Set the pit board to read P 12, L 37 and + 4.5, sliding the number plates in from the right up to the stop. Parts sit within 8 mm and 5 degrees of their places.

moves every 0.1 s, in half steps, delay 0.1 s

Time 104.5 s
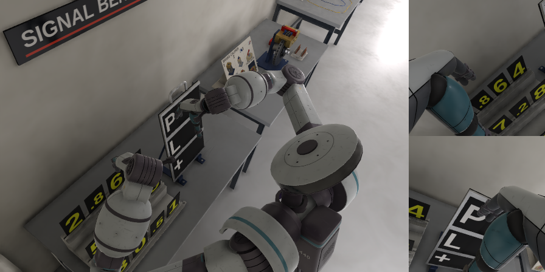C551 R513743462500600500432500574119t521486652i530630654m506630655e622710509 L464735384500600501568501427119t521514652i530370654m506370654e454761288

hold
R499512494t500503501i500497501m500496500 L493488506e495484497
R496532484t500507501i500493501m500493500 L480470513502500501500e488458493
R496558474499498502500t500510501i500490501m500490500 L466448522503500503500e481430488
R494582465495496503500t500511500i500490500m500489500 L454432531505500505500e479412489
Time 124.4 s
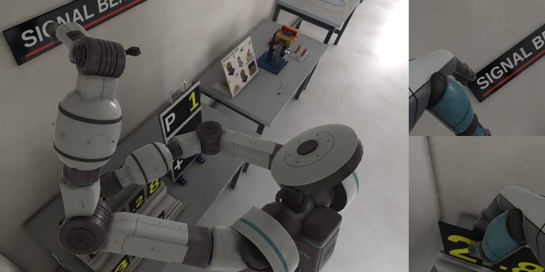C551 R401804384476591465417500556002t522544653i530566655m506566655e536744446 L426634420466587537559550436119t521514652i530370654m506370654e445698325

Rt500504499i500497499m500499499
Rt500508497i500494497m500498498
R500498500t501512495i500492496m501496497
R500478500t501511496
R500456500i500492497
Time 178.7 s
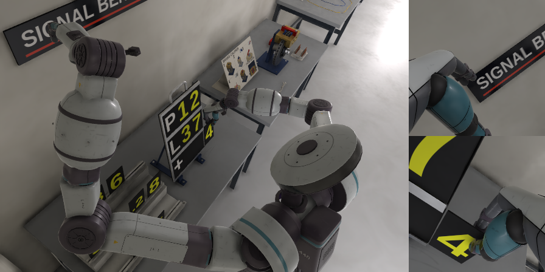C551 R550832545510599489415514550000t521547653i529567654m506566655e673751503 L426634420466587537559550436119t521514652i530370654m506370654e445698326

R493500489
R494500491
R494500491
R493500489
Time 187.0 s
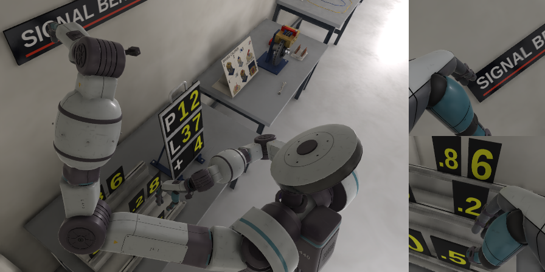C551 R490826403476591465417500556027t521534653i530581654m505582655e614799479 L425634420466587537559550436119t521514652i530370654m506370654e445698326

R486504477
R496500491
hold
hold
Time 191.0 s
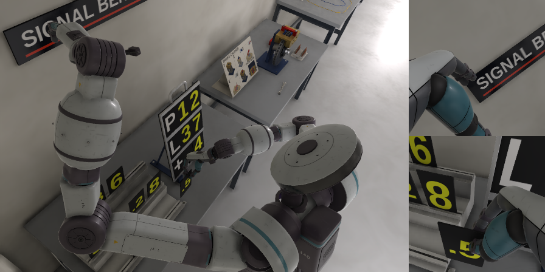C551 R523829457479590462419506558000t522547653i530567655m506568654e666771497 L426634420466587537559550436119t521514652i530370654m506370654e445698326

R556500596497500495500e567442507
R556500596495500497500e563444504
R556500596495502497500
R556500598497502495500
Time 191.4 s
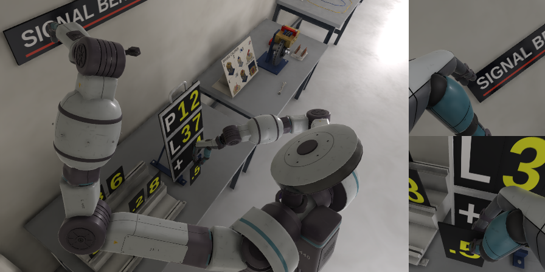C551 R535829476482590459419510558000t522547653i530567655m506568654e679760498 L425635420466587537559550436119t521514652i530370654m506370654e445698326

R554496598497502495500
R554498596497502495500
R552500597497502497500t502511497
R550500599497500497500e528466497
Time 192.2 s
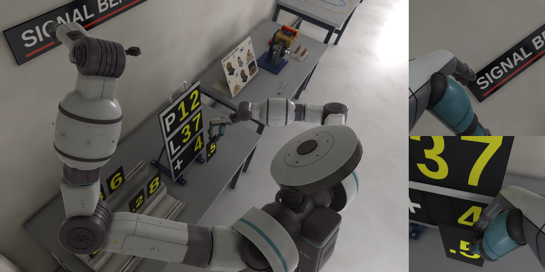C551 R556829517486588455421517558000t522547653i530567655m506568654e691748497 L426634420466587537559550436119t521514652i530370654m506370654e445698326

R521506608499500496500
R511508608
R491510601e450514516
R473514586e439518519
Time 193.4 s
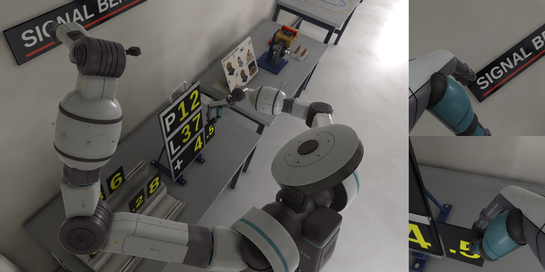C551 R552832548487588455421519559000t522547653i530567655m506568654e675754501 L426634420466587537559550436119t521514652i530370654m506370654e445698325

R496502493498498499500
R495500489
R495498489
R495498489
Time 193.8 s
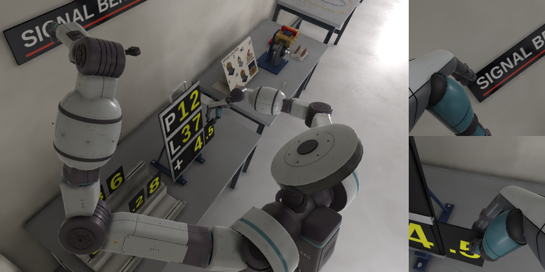C551 R552833546488588454421520558000t522547653i530567655m506568654e675754501 L425634420466587536559550436119t521514652i530370654m506370654e445698325

R493500489
R493500489
R494500491
R494500491
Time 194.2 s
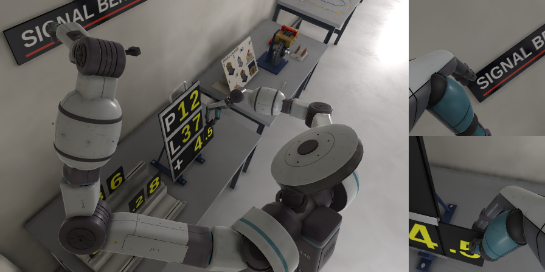C551 R550833544488588454421520558000t522547653i530567655m506568654e675754501 L426634420466587536559550436119t521514652i530370654m506370654e445698325

R494500491
R493500489
R494500491
hold
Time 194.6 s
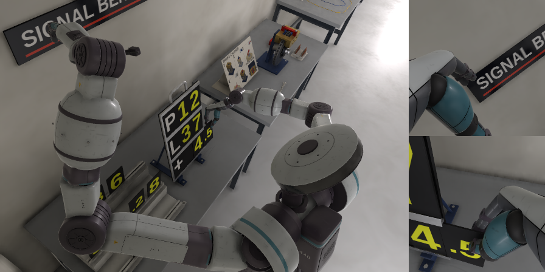C551 R549833542488588454421520558000t522547653i530567655m506568654e674754501 L426634420466587537559550436119t521514652i530370654m506370654e445698325

hold
R500500500
hold
R497500497
R491500490
R485498481
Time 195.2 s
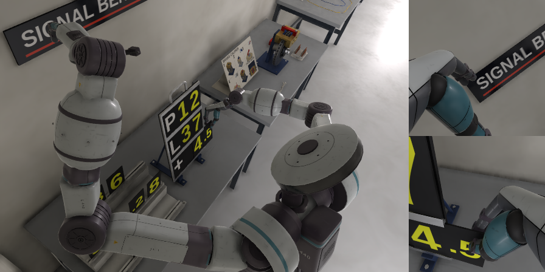C551 R548833542488588454421520558000t522547653i530567655m506568654e674755501 L426634420466587537559550436119t521514652i530370654m506370654e445698325

R479498472502500500500
R479498470
R484500475
R490500484t501506498i499495498m500498499
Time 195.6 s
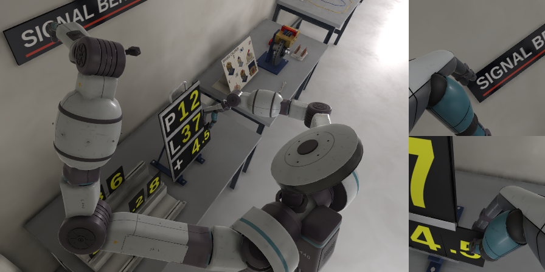C551 R544833536488588454421519558000t522547653i530567655m506568654e673755501 L425634420466587536559550436119t521514652i530370654m506370654e445698325

Rt500501500i500499500m500499500
Rt500499500i500501500m500501500
hold
Rt500499500i500501500m500502500
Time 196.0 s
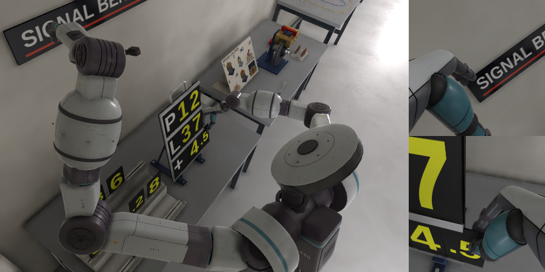C551 R543833535488588454421519558002t522546653i530568655m506569654e673755501 L426634420466587537559550436119t521514652i530370654m506370654e445698325

Ri500501500
Rt500496500i500505500m500504500
Rt500492500i500509500m500508500
Rt500490500i500511500m500511500
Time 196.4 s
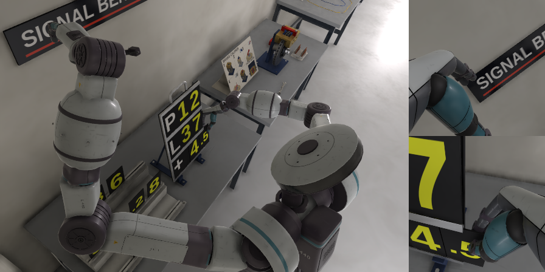C551 R543833535488588454421519558011t521542653i530573655m506573654e673755501 L426634420466587537559550436119t521514652i530370654m506370654e445698325

hold
hold
hold
hold
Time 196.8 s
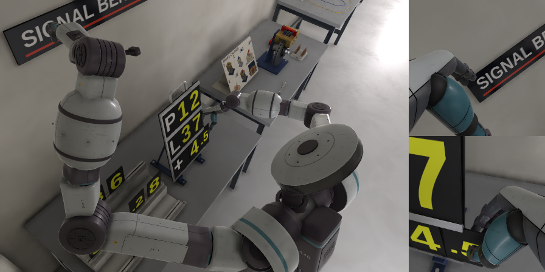C551 R543833535488588454421519558026t521535653i530581655m506582654e673755501 L426634420466587537559550436119t521514652i530370654m506370654e445698325

hold
R504504509
R515514529500496498500e491498504
R520526549501494496500
R512534559501494496500
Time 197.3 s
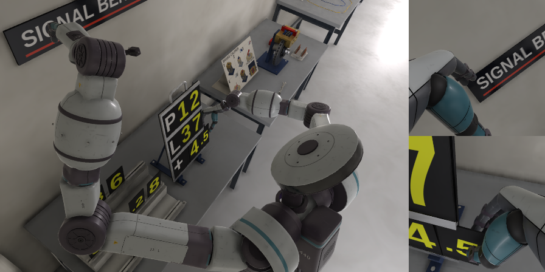C551 R546835540490588454420521556026t521535653i530581655m506582654e671755502 L426634420466587537559550436119t521514652i530370654m506370654e445698325

R495532540
R478522503
R466508469
R465500447
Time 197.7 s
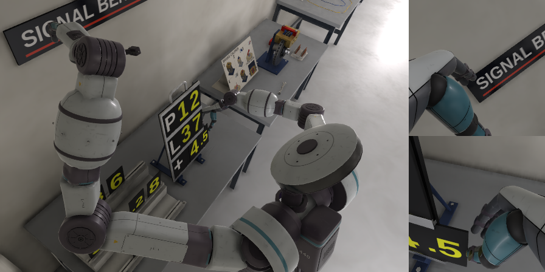C551 R543840543492588454419522555026t521535653i530581655m506582654e666758502 L425634421466587536559550436119t521514652i530370654m506370654e445698326

R468498444
R475500455
R483500473
hold
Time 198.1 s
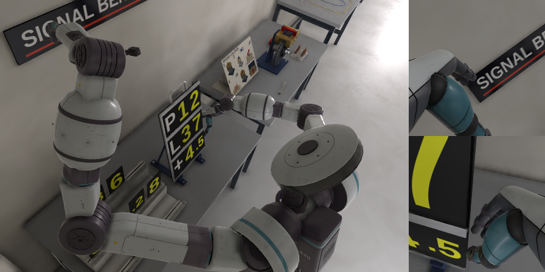C551 R537840533492589454419521555026t521535653i530581655m506582654e665759502 L426634420466587537559550436119t521514652i530370654m506370654e445698325

hold
hold
R500500498
hold
R500502500
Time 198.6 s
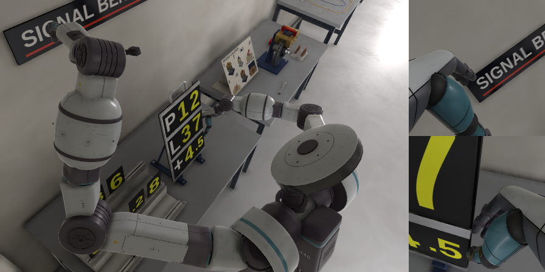C551 R537840533492589454419521555026t520535653i530581655m506582654e665759502 L426634420466587537559550436119t521514652i530370654m506370654e445698325

R512502516t502500500e503490503
R528500532i500501500e511490502
R548494548t501496500i500504500m500504501e524490498
R566492546t500492500i500508500m500507500
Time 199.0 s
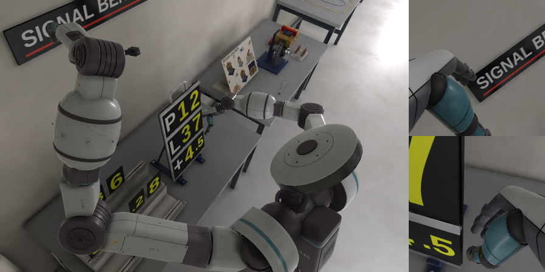C551 R542840539492588454419521555028t522534653i530582655m506583654e667757502 L425634420466587537559550436119t521514652i530370654m506370654e445698326

R586482527t499490500i500510500m500510500
R598472497t499489500i500511500m500510500
R604468479t500489500i500511500m500511500
R603466476t500488500i500511500m500511500
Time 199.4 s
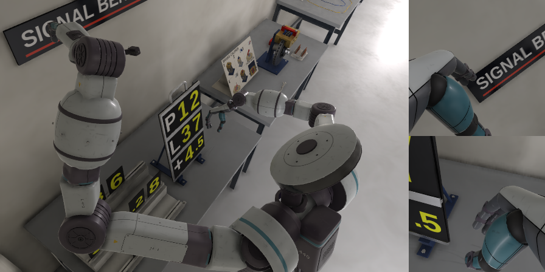C551 R562835540492589455419521555054t521521653i530596655m506595655e684752499 L426634420466587537559550436119t521514652i530370654m506370654e445698326

R599468477t500488500i500511500m500511500
R591470478t500489500i500511500m500511500e577450471
R572478483t500489500i500510500m500511500
R549484488t500489500i500510500m500511500
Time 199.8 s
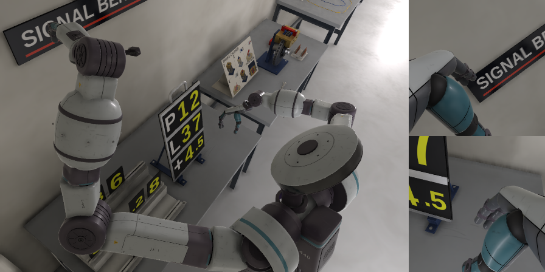C551 R580828536492589455419520556083t521507653i530610655m506610655e701742493 L426634420466587537559550436119t521514652i530370654m506370654e445698325

R527496492t500489500i500511500m500511500
Rt500489500i500511500m500511500
Rt500489499i500510499m500511500
R499500502t501490499i499508499m500510500
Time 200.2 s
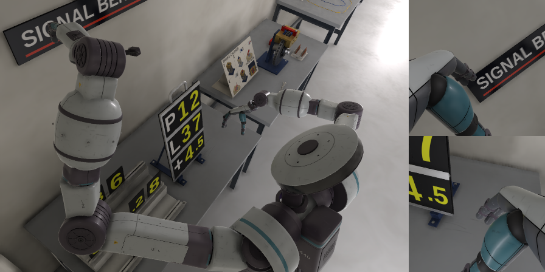C551 R584828535492589454419521555112t521492653i530624655m506624655e703741492 L425634420466587537559550436119t521514652i530370654m506370654e445698325

Ri500506499
Ri500503499
hold
hold
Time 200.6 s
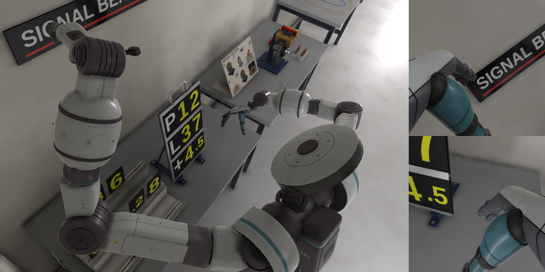C551 R584828535492589454419521555119t522486651i530626655m505630655e703741492 L426634420466587537559550436119t521514652i530370654m506370654e445698325

hold
hold
hold
hold
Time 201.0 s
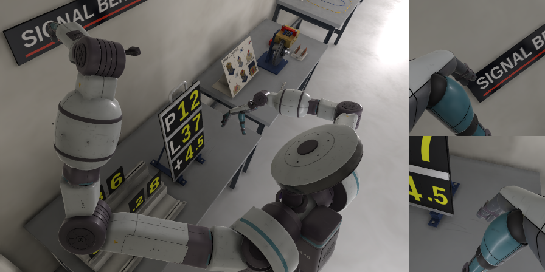C551 R584828535492589454419521555119t522486651i530625655m505630655e703741492 L426634420466587537559550436119t521514652i530370654m506370654e445698325

hold
hold
hold
hold
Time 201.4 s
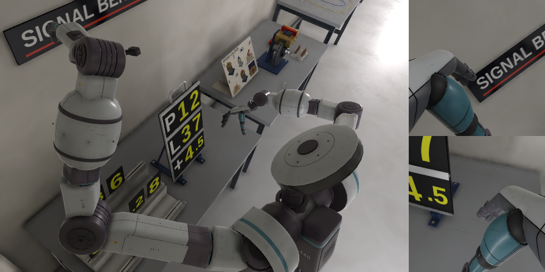C551 R584828535492589454419521555119t522486651i530625655m505630655e703741492 L426634420466587537559550436119t521514652i530370654m506370654e445698325

done
